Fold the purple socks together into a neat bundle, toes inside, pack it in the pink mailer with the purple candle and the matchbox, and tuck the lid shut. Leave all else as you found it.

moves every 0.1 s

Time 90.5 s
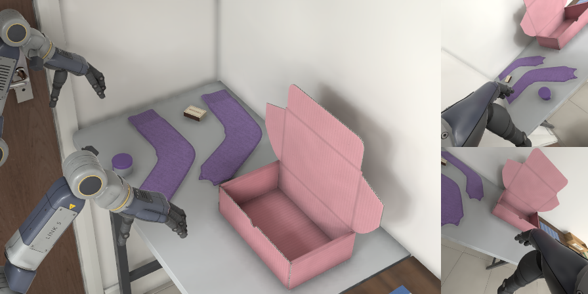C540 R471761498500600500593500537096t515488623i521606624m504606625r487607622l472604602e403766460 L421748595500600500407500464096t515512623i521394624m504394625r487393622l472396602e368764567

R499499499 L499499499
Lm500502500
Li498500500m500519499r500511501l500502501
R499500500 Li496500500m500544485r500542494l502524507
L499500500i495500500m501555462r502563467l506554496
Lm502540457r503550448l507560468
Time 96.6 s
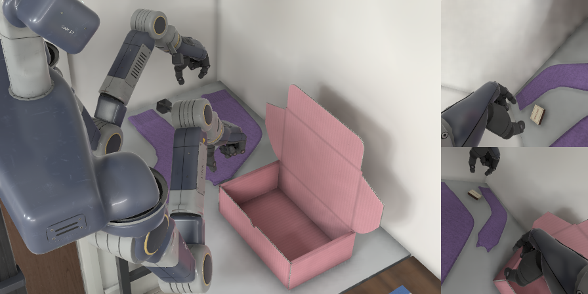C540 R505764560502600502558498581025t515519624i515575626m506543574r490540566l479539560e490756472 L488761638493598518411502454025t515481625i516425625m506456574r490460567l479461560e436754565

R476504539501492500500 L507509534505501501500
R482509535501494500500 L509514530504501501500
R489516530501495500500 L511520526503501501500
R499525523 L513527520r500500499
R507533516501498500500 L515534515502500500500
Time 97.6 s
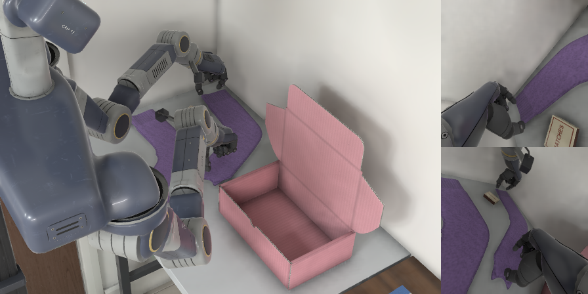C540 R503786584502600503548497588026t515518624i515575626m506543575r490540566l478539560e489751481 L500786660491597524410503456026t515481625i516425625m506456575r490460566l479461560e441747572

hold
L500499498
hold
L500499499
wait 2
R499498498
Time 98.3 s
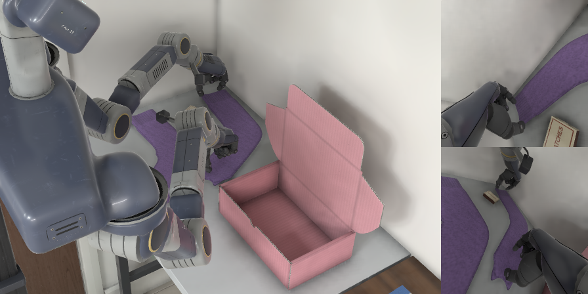C540 R503787584502600503548497587026t515518624i515575626m506543575r490540566l478539560e489751481 L500787660492597525410504456026t515481625i516425625m506456575r490460566l479461560e441747572

hold
R500499498
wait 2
R501502499 L500501499
R503506499 L502504499
R504510499 L504508499
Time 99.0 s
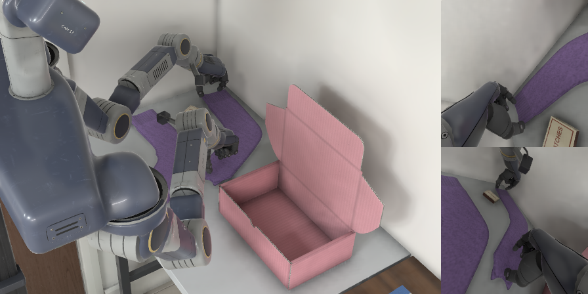C540 R504788583502600503548497587026t515518624i515575626m506543575r490540566l478539560e489751481 L500788660492597525410504456026t515481625i516425625m506456575r490460566l479461560e441747572

R505513500501500500500 L505511499
R504513500 L503512499
R502510499 L501510498
R500509497 L500508498
R500508497
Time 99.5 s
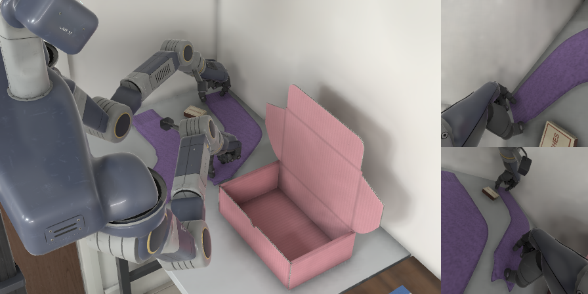C540 R505792584502600504548496587026t515519624i515575626m506543575r490540566l478539560e489751481 L502792660492596525410504456026t514482624i516425625m506456575r490460566l479461560e442746572

R500507499t500500501 L500506500
R500506499 Lt502500500
R500505498 L499506499
L498505498t502498500
R501505498t500505500i500494500 Lt501494500i499505500
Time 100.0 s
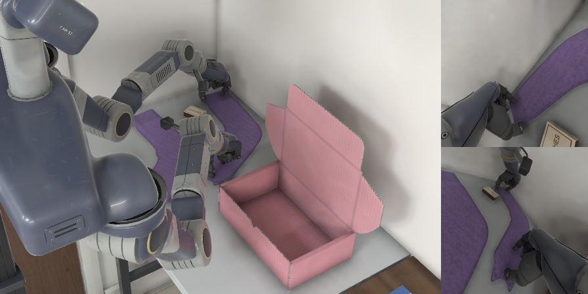C540 R505791584501600504548496587026t515518625i515575626m506543575r490540566l478539560e489751481 L502792660491596525410503456027t514482624i516425625m506456575r490460566l479461560e442746573

R501505500 L499504499500500500500
R502505501i500493500 L499504499i500505500
R502504501t500505500i500493500 Lt501495500i500506500
R502504501t500505500i500493500 Lt501495500i500506500
R501504502t500505500i500493500 Lt501495500i500506500
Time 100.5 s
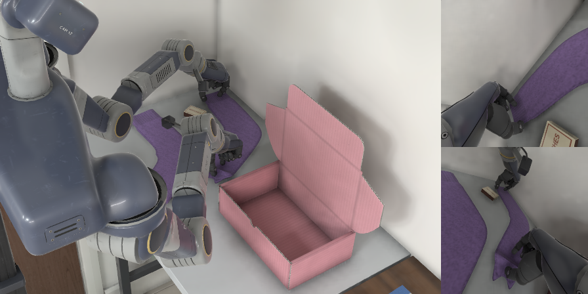C540 R506791585501600503548496587017t515522625i515565626m506543574r490540566l478539560e490750482 L502792660491596525410503456020t513480625i515433626m506457574r490460566l479461560e442746573

R501504502t501506500i501493500 Lt502494500i501506500
R502504501t501506500i501493500 Lt502494500i501506500
R502505501t501506500i501493500 Lt502493500i501506500
R502505501t501506499i501493499 Lt501493500i500506500
R501504501t501506500i501492499 Lt501493500i500506500
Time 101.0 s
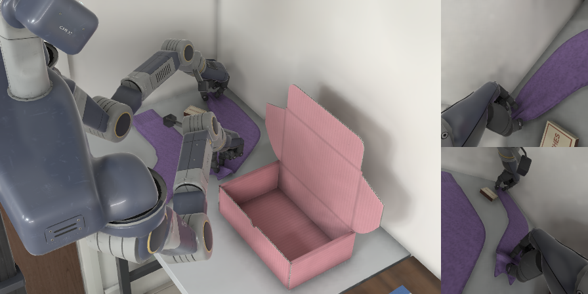C540 R507792587502600504548496587005t515529625i516555626m506543574r490540566l478539560e490749483 L502792660491596525410503456010t513474625i516442626m506457574r490460566l479461560e442746572

R501504502t500505500 Lt502493500i501507500
R502504502t500504500i500495499 Lt502492500i501507499
R502504501t500506500 L499505498t502492499i501507498
R502504501t500506500 Lt502491499i501506498
R502504502t500503500i500499500 Lt502491499
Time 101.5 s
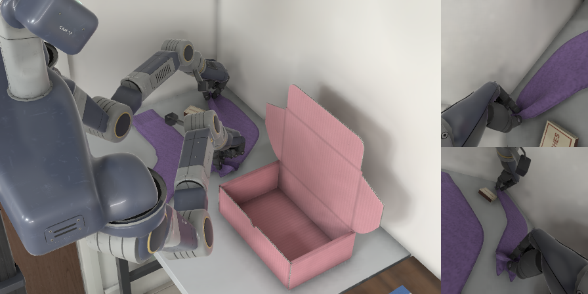C540 R508791588502600504548496587000t515534625i517550625m506543574r490540566l478539560e490748485 L502792660491596525410504456000t513468625i517450625m506457574r490460566l479461560e442746572

Rt501510497i502491497m500500499r500500499l500500499
Rt502517494i503483493m500500497r500500497l501500497 Lt502491499
Rt502522491i504478489 Lt502495499
Rm500500497r500500497l501501497 Lt502492498i500502499
Rm500500497r500500497 Lt504484495i502510496m500500498r500499498l500500498
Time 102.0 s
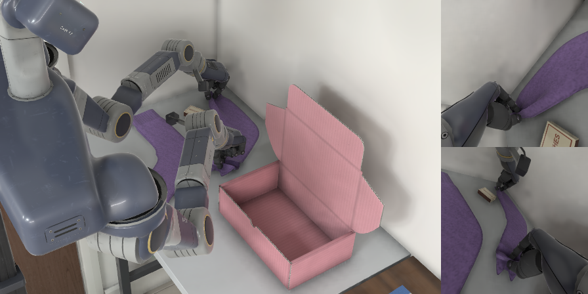C540 R508792589502600504548496587000t515535625i517550625m506543571r490540563l479539557e490747485 L502792660491596525410504456000t513466625i517449625m506457574r490460566l479461560e442746572

Ri504478490m500500497r500500497l500500498 L499504498t504477492i503517493m500500497r500500497
Rm500500497r500500497l500500498 Lt505475491i504520491m500500497r500500497l501500497
R499503498m500500497r500500497l500500498 L499502498m500500497r500500497
R498499497m500500497l500501498 L498497497m500500497r500500497l501500497
R496492496m500500497r500501498l500501498 L496488496m500500497r500500497
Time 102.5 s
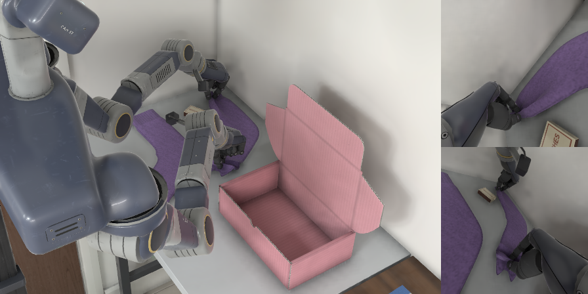C540 R508792589502600503548496587000t515534625i517549625m506543566r491540559l479540553e490748485 L502792660491596525410503456000t513464625i517449625m506456570r490460562l479461556e442747572

R493482494m500500497l500501498 L493474495t505476491m500500497r500500497l500500498
R491473492m500501498r499501498 L490464492t504482494i503513495m500500497r500499497l500500498
R488470489500499500500r499501499l500501499 L486460489t503486496i501509497m500500497l500500498
R485472487500498500500m500501499 L481461487500498500500t503484495i501512496m500500497r500499498l500499498
R481478483500497500500r500502499 L474470483499497500500t503483494i501515494m500500497
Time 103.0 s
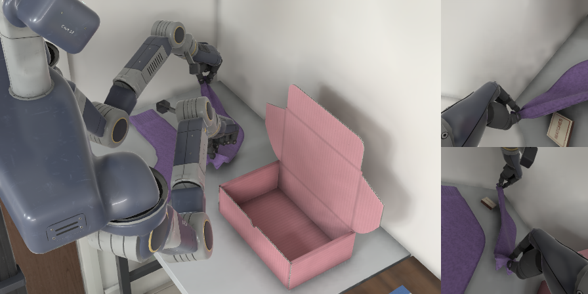C540 R503779585502600504547496588000t515534625i517549625m506544563r490541557l478542551e490750483 L496774656491596525411504455000t512463625i517448626m506456565r490459558l479460552e439749570

R477484479500496500500 L467480478499496500500t505480493i503517493m500499498r499499499
R473491475499495500500 L461489474500495500500t505478492i503519492l500499499
R471495473499494500500 L458496472500494501500t504477491i501521490m500499499r499499499
R471498473500494500500 L458500473499494501500t504476491i502521490r500499499l500499499
R473501475500495500500 L460503476499495500500r500498499
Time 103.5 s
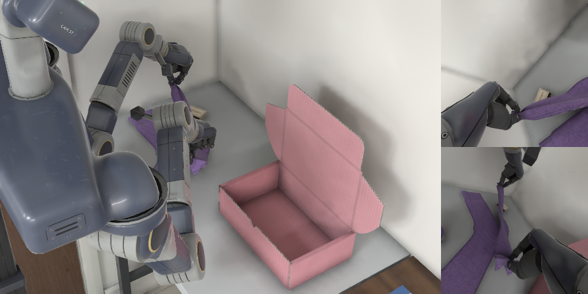C540 R488774572502600504539496592000t515534625i517549625m506545563r490543556l478542551e486756474 L475769643489596524415504447000t512463625i518449626m506455563r490458556l478459551e430759559

R475506480499496500500 L464509480500496500500
R476510486499497501500 L469516485500497501500
R478515491 L474522491t505478492i503521491
R480518494 L478525494t504484494i502515494
R481519496 L481526496t504488496i501511496
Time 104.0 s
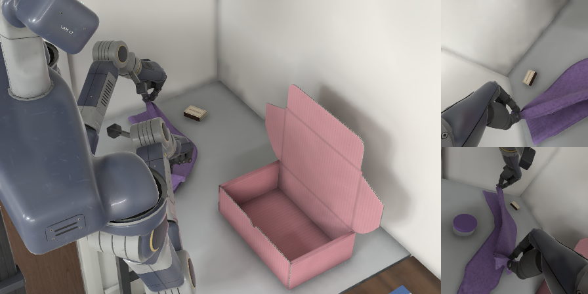C540 R476780565501600503535497594000t515534625i517549625m506545563r490543556l478542551e482760468 L459778636488596523418503443000t512463625i518449626m506455562r490457556l478458551e423765547

R483519496 L483524496
R485517497 L485521497
R488515497t502522493i504480491 L488517497t504488497i501509497
R491511497t501510496i501494497m500499503r500499502l501499502 L492513498499500499500t504497499i500499500m500501504r500501502l500501501
R495508498t500493499i498517501m500498507r500499504l501497504 L495508499498500498500t504512500i499483501m500500507r500501504l501502505
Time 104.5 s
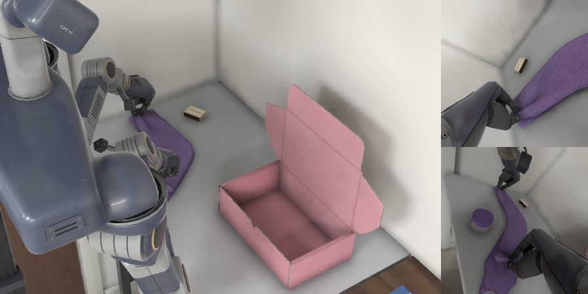C540 R468789564501600503535497594000t515535625i517550625m506544564r490543556l478542551e480762465 L452789635488597523418503443000t511464625i517449626m506455563r490457556l478459551e420766541

R497504498t500483500i498526501m500499507r500498509l500499505 L498504500498500498500t504519499i499478500m500501510r500502509l501502508
R499502498t500480501i499527500m500500505l500499504 L500501500497500498500t501519499i498474499m500501508r500502507
R500500498t500488500i500515499 L501499500496500498500t500511500i499487499m500501504
R500500498i500504499m500500502r500500502l500500502 L501499501496500498500t500504500m500500502r500500502l500500502
R500499498m500500503l500500502 L502499501497499497500r500500502
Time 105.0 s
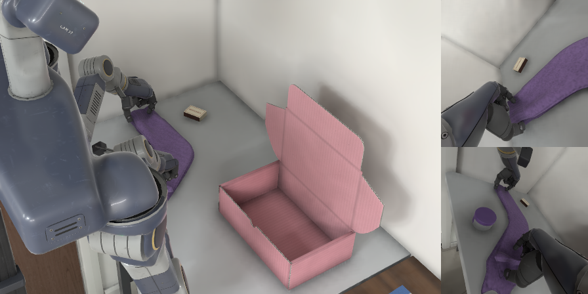C540 R468791564501600503535497594028t515517624i515577625m506543571r490541565l478540557e479762464 L452791636492598516418503443029t515483624i515423626m506457574r490459565l479461559e421766544

R500499498m500500503 L502499500497500497500
R500499497 L502498500497500497500
Rl501500501 L501498500497500498500
L501499500496500498500
R500500498500500499500 L502499501496500497500
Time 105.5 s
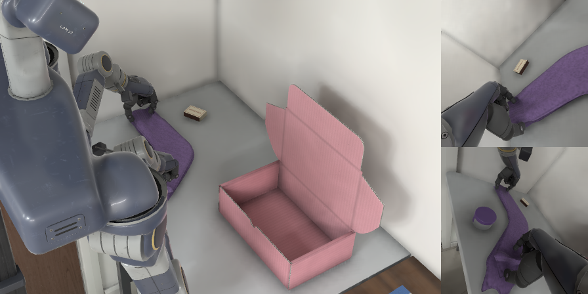C540 R468791563501600503535497594028t515517624i515577625m506543574r490541566l479540559e479762464 L453791636497599510418503442029t515483624i515423626m506457574r490459566l478461560e422765547

Rl500499500 L502499501497500497500
L501500500497500498500
R500499498 L502499500496500498500
R500500498 L502499500497500497500
R500501498 L501501500498500498500
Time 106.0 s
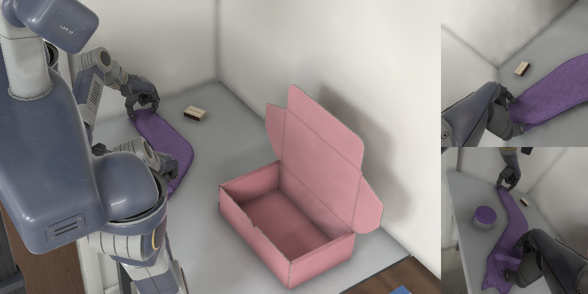C540 R468791563502600503535497594029t515517624i515577625m506543574r490540566l479539559e479763464 L455791637502600503418503442029t515483624i515423626m506457574r490459566l478461560e422764550

R500502498 L500502499498500499500
R500502498 L500501499
R500502498 L500501499
hold
R500501499t500500501
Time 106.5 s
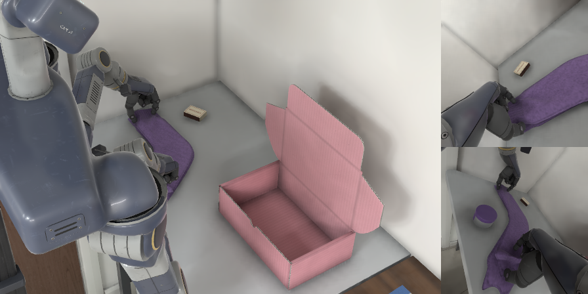C540 R468792563502600503535496594028t515517624i515577625m506543574r490540566l479539559e479763463 L455792637503600501418503442029t515483624i515423626m506457574r490459566l478461560e423763551

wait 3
Ri499499501
hold
L500499498
Lt500499501
Lt500499500
hold
Rt499500499i500500499
R500502498 L500500499i500500499
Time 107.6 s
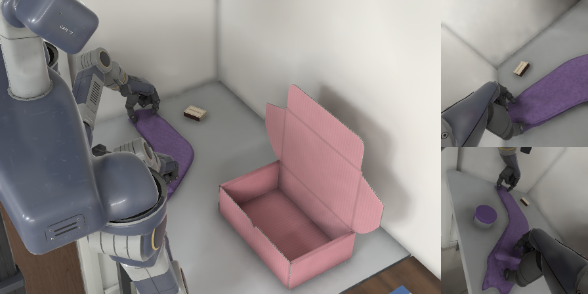C540 R468791563502600503535497594028t515517624i515576625m506543574r490540566l479539559e479763463 L455792637503600501418503442028t515483624i515423626m506457574r490459566l478461560e423763551

R500503498 L500501499t500501500
Ri501500500 L500501499
R500503499t500501500i501498500 L499502499t500499500i500501500
Rt500504500i500495500 Lt500495500i500503501
R501504501 L500503499
R501504502i500496500 Li500504500
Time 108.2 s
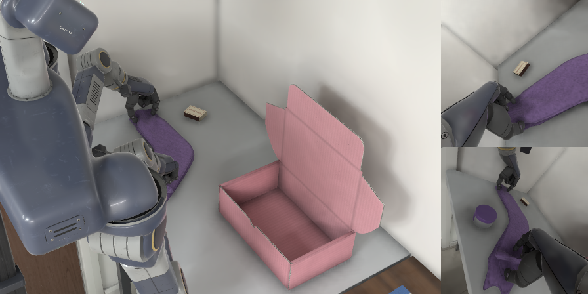C540 R468792563502600503535496594025t515519624i515574625m506543574r490540566l479539559e479763464 L455792636503600502419503442025t515480624i515425625m506457574r490459566l478461560e423763551

R502504502t500504500i500496500 Lt500496500i500505500
R502504502i500496500 Li500505500
R501503502i500496500 Lt500496500i500505500
R501504502t501503500i500496500 Lt500496500i500506500
R501504502i500496500 L499503499i500506500
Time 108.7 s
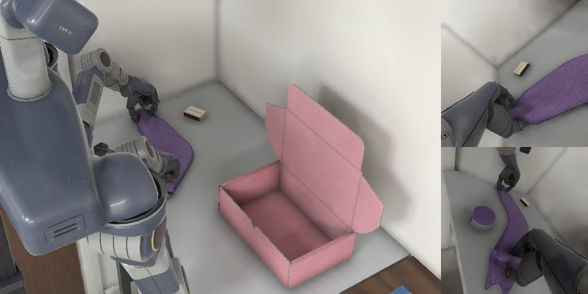C540 R469792565502600503535496594019t515521624i515567625m506543574r490540566l479539559e480762465 L455792637503600502418503442018t515477624i515430626m506457574r490459566l478461560e423763551

R501504502t500503501 Lt500496500i500506500
R501503502t500503501i500497501 Lt500496500i500506500
R501504502t500504501i500498501 Lt501496500i501507500
R501504502t500506500i500497500 Lt500496500i501507500
R501504502t500507500i500495500 Lt500496500i501508499
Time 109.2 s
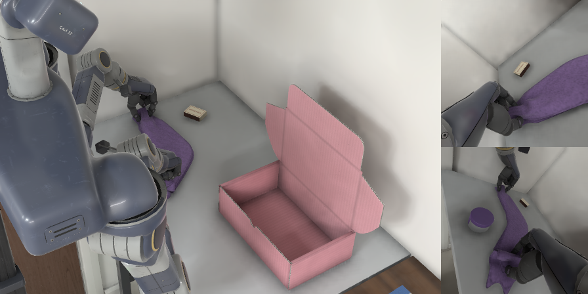C540 R469791566501600503535496594013t515525625i516561625m506543574r490540566l479539559e480761467 L455792637503600502418504442010t515472624i515437626m506457574r490459566l478461560e423763551

R501504502t500507499 Lt500496500i501508499
R501504502t500506499i500496500 Lt500495500i501508500
R501505502t500506500i500496501 Lt500495500i501506500
R501504501i500497500 Lt500494500i500502499
Rt501505500i501496500 Lt500493500
